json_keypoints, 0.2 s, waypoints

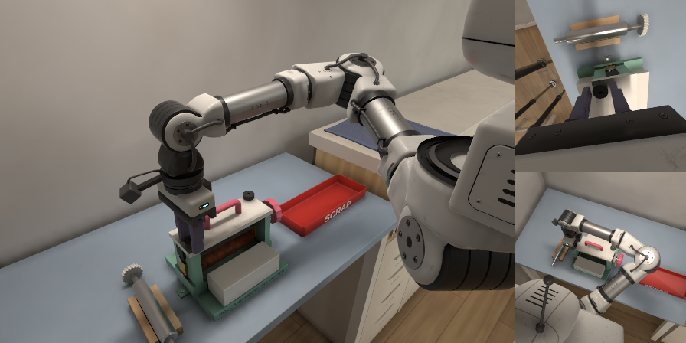R 596 159 152, 0 1 -100, 100 3 0, 34. Base. Camera 182 360 555, 65 -57 -50, -66 -75 0
{"arm": {"points": [596.2, 158.4, 272.3, 569.0, 158.2, 152.3, 623.1, 159.8, 152.2]}, "base": [0.0, 0.0, 0.000]}

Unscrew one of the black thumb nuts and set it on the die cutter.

{"arm": {"points": [597.2, 158.1, 272.4, 572.4, 171.4, 152.7, 620.4, 146.6, 152.2]}, "base": [-0.2, 0.0, 0.000]}
